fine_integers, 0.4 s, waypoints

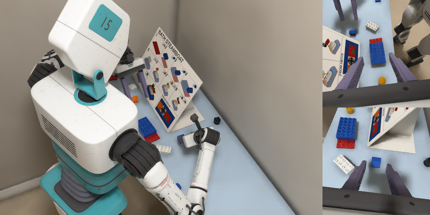R 451 -103 68, 25 60 -76, 93 -38 1, 54. L 410 149 155, -15 -54 -83, -97 26 0, 69. Base. Camera -416 -739 1433, 50 45 -74, 69 -72 2
45106,-10317,6759,-21878,-14749,-8073,5383,41015,14869,15471,15967,-20846,4890,6882,0,0,0

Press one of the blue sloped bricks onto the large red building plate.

46427,-6940,2490,-21894,-14753,-8025,5383,41037,14833,15468,15966,-20846,4893,6882,3,0,0
